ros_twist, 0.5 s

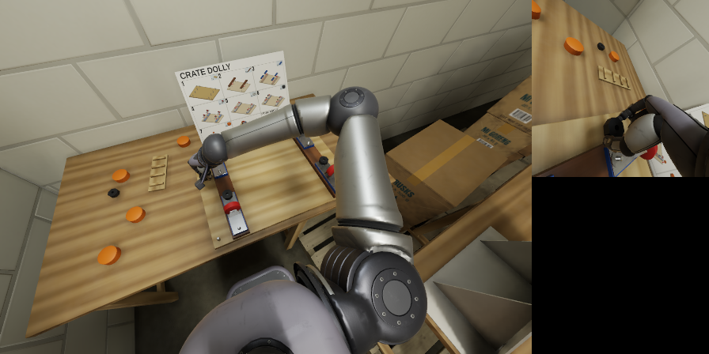R 497 34 93, 0 1 -100, 81 59 0, 16, tips 12 19 104, 13 58 105, 5 37 53, -9 36 47. Base. Head -23 57. Camera 115 -29 593, 50 -21 -84, -39 -92 0

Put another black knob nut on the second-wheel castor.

twist: {linear: {x: 0.033, y: -0.071, z: -0.019}, angular: {x: 0.00, y: 0.00, z: 0.21}}
gripper: {position: 0.001}
thumb: {thumb_x: 0.000, thumb_y: 0.000, thumb_z: 0.000}
index: {index_x: 0.000, index_y: 0.000, index_z: 0.000}
middle: {middle_x: 0.000, middle_y: 0.000, middle_z: 0.000}
ring: {ring_x: 0.000, ring_y: 0.000, ring_z: 0.000}
cmd_vel: {linear: {x: 0.000, y: 0.000}, angular: {z: 0.000}}
head: {pan: 0.00, tilt: 0.00}
